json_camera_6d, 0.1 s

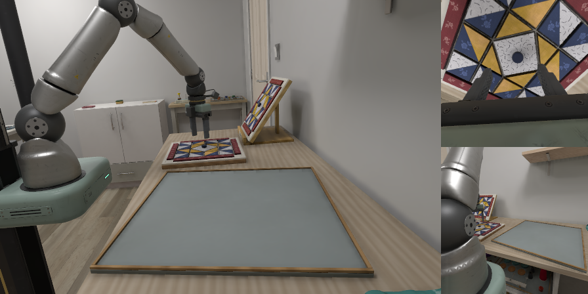R -80 -52 1137, 7 96 27, 65 16 -74, 71. Base. Camera 337, -7 -96 -27
{"arm": {"position": [-0.080, -0.052, 1.137], "rotation": [0.757, -0.232, 0.611, 0.649, 0.160, -0.744], "gripper": 0.071}, "base": [0.000, 0.000, 0.000]}

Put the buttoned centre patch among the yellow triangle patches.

{"arm": {"position": [-0.100, -0.081, 1.128], "rotation": [0.850, -0.200, 0.488, 0.523, 0.201, -0.828], "gripper": 0.110}, "base": [0.000, 0.000, 0.000]}
